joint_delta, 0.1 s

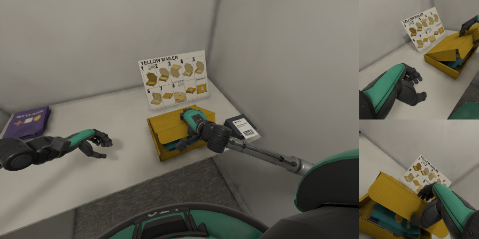R joints 11 51 -45 132 -7 -59 59, 420 -116 170, 37 6 -93, 91 18 37, 55, tips 15 15 124, 21 86 126, 4 85 125, -12 88 122, -28 83 109. L joints -12 79 -11 129 64 -37 36, 367 205 177, -10 -37 -93, -97 23 1, 30, tips 15 -24 125, 21 -70 126, 4 -69 125, -12 -70 122, -27 -73 109. Torso joints 372. Base. Head -11 49. Camera 86 -16 626, 63 -13 -76, -20 -98 0

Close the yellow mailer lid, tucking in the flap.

R449501502489392558553483t501505500i500498500m500497500r500500500l500499500 L501499499499500499499499t500500500i500500500m500500500r500499500l500500500 B500500500
